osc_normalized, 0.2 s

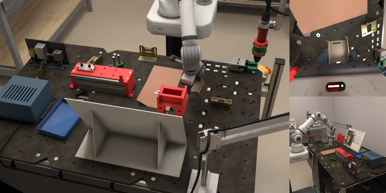R 582 204 89, -28 0 -96, -93 23 27, 64. Camera 1741 379 1125, -69 -24 -68, -27 96 -6

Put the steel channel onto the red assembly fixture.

[-0.015, -0.031, 0.016, 0.313, -0.023, 0.109, 0.02]
